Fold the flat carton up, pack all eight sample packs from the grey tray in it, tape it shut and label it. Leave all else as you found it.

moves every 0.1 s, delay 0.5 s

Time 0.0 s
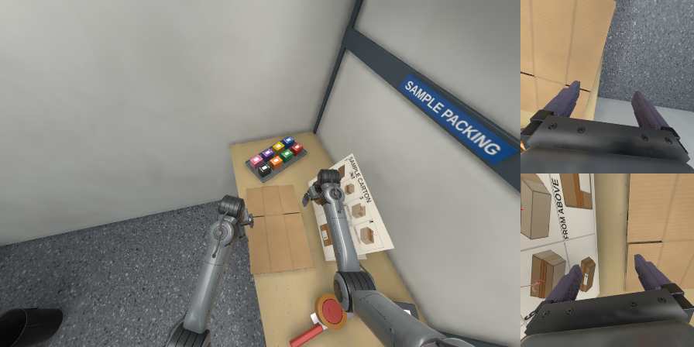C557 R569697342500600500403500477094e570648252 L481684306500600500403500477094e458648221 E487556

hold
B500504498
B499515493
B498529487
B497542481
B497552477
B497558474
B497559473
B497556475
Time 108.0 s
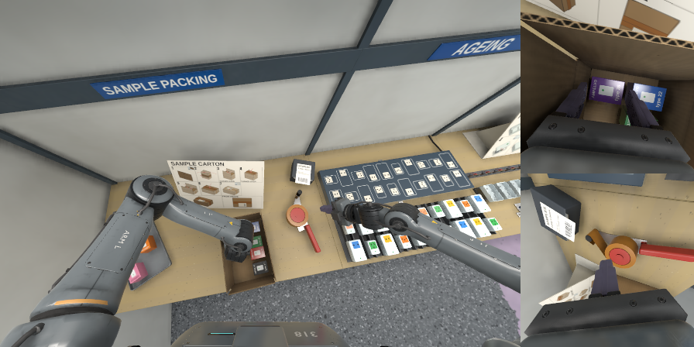C568 R571689291459586530534545418000e644588226 L475706268486594532597507522071e430602284 E500567

L438494509498476501500
L436500510500475502503
L436502510501475502500
L435502508501475503500e446491459
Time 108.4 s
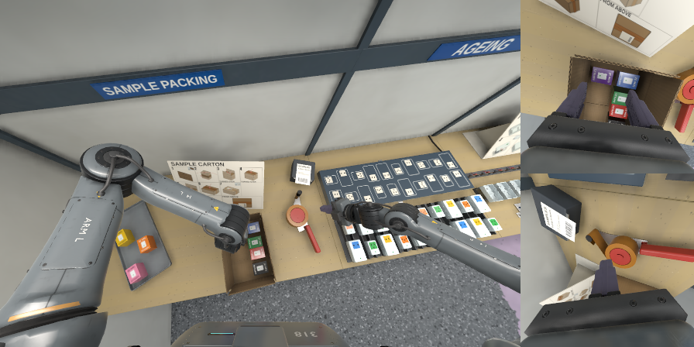C568 R571689291459586530534545418000e644588225 L476681267496599513597500526071e418578288 E500567

L435504507501474503500e453491457
L436506505501474502500e458497451
L436509500500474502500e460503447
L436511497500474503503e466507447
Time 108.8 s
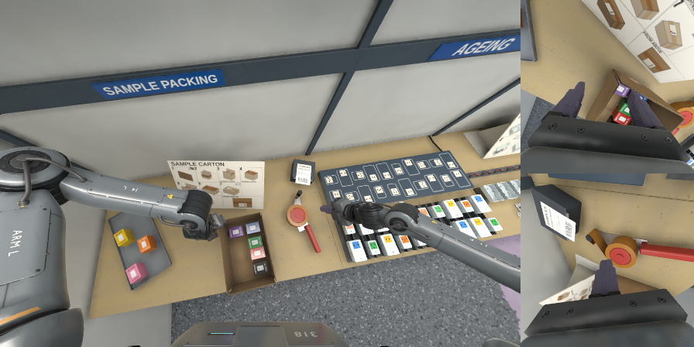C568 R571689291459586530534545418000e644588225 L450679271491599508581502559078e389574274 E500567

L436513494501474503500
L437515492501474503500
L438516490501474503500
L439516490501474503500
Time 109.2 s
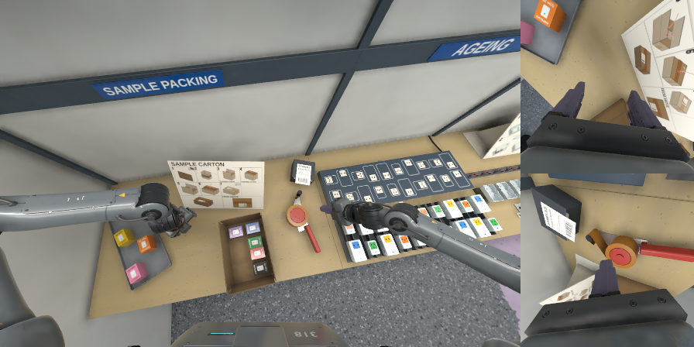C568 R571689291459586530534545418000e644588225 L421680274485599505551504586078e369572253 E500567

L439516490501474503500
L439516491501474503500
L438516490501474502500
L439516490501474502500
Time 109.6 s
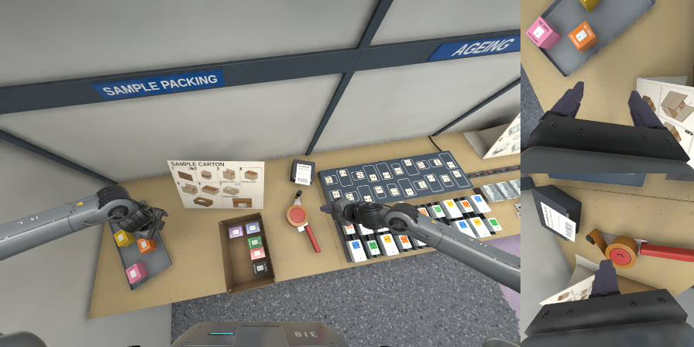C568 R571690291459586530534545418000e644589226 L393687271480598498513505599081e361574233 E500567

L442517491501475503500
L448521492501478503500
L465529495501485502500
L483534498501493501500
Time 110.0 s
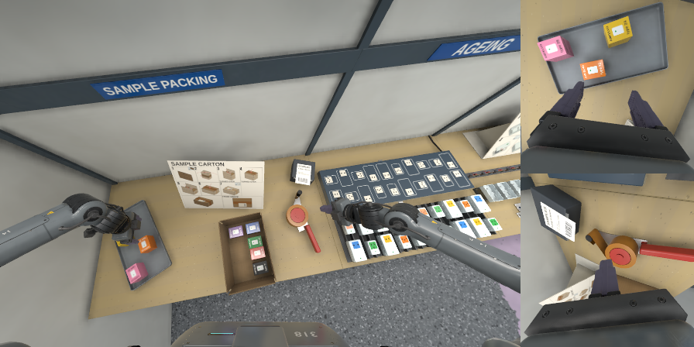C568 R571690291459586530534545418000e644589226 L365694267479597491472503596081e358574225 E500567

L496524499
hold
hold
L500499501500500500500
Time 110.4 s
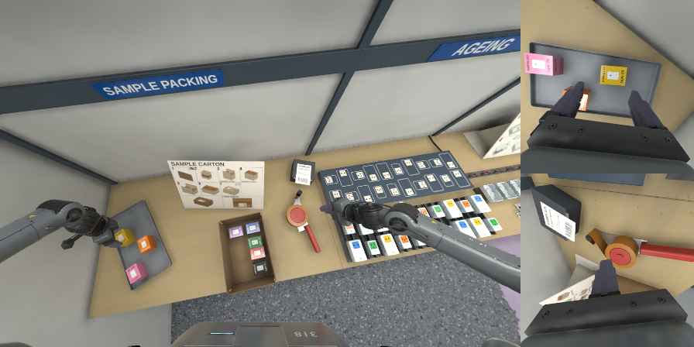C568 R571690291459586530534545418000e644589226 L341703262480597484440501580081e360579229 E500567

hold
L500502501
L499512501
L499521501
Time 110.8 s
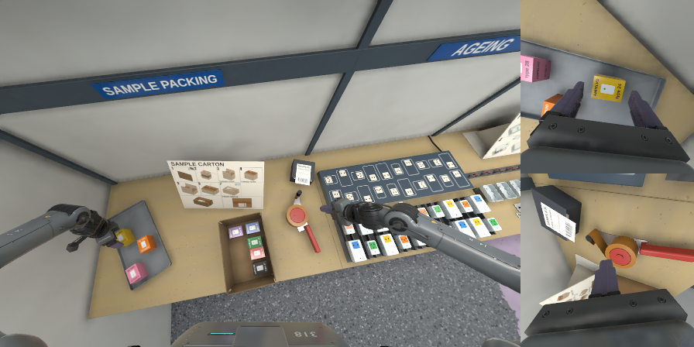C568 R571690291459586530534545418000e644589226 L338711262480597484438500578081e361582233 E500567

L500523500
L500519500
L500512500
L500506500500500500477
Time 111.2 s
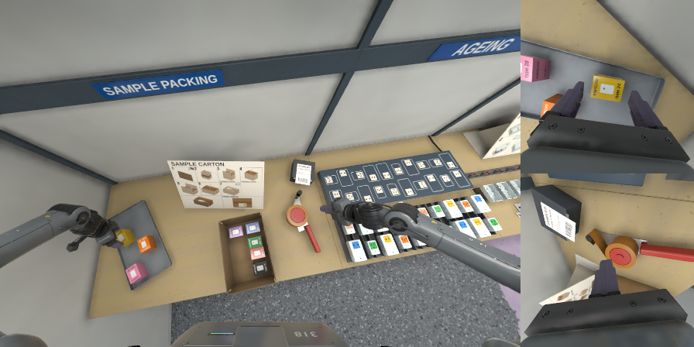C568 R571690291459586530534545418000e644589226 L338712262480597484438500578081e362584234 E500567

hold
hold
hold
hold
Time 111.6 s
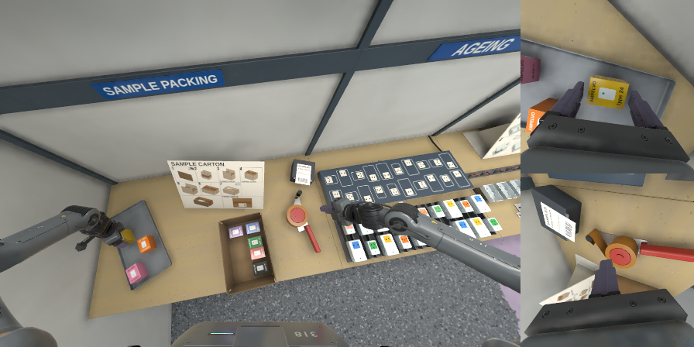C568 R571690291459586530534545418000e644589226 L338721262480597484438500578081e365590238 E500567

hold
L500496500
L499476500
L500455501500501501492
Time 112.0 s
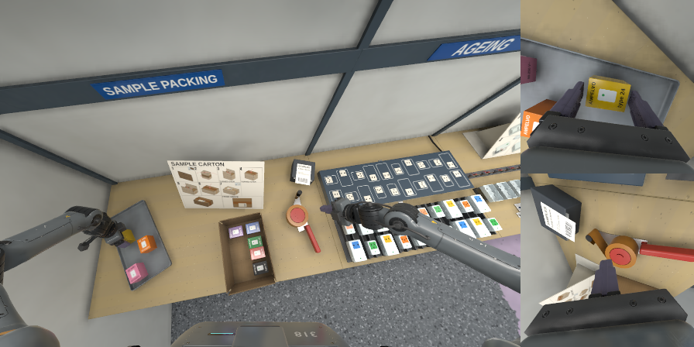C568 R571690291459586530534545418000e644589226 L338722262480597484438500578074e366590239 E500567

L507446502500504500500
L519449503499509499504
L538460507499516498500
L553470512499523497500
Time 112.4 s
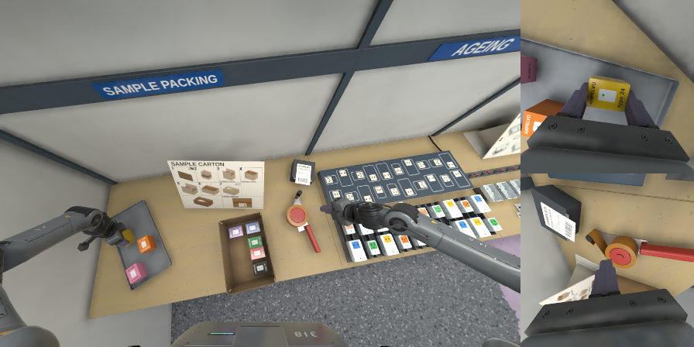C568 R571690291459586530534545418000e644589226 L338720262480597484438500578063e364587236 E500567

L561475513498526497500
L562477513498527497500
L562477513498527497500
L561476514499527497500e504498519
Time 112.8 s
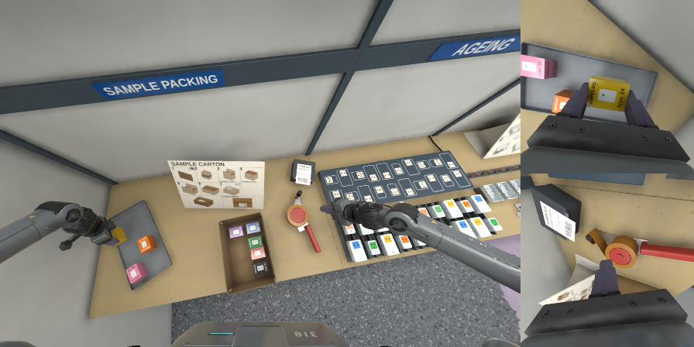C568 R571690291459586530534545418000e644589226 L344698264479597486446500584063e358575223 E500567

L561477514499527497500e506495527
L561477513499526497500e509498531
L562478511498526497500e512501536
L563480508498526497500e516500541
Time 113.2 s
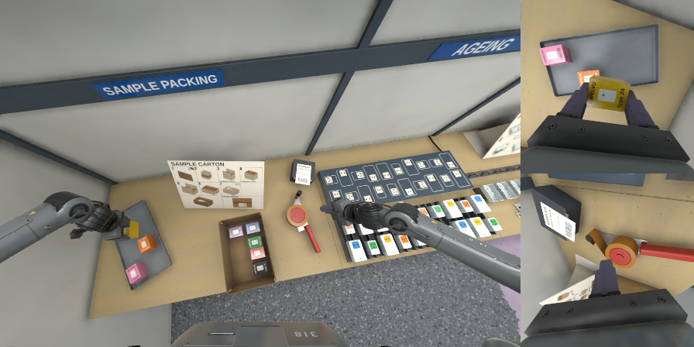C568 R571690291459586530534545418000e644589226 L370687269479597493483504598063e358573224 E500567

L565484503499526497500e521496546
L566490496499526496500e528493549
L565497489498525497500e534497552
L564501485498523497500e543497554
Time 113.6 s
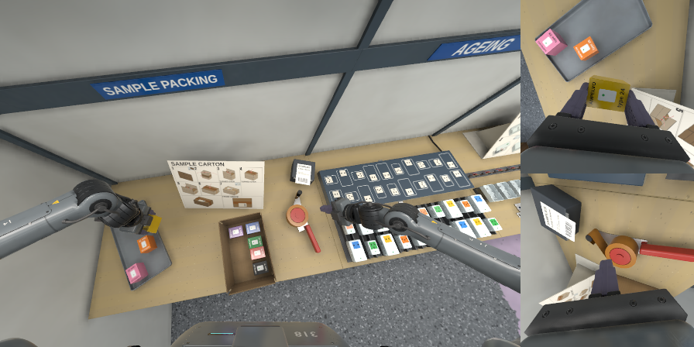C568 R571690291459586530534545418000e644589226 L398676275481598500524505597063e362573238 E500567

L565503482499523497500e551503552
L565503481499523497500e559503550
L565504481499523497500e569500546
L564504481499523497500e570505537
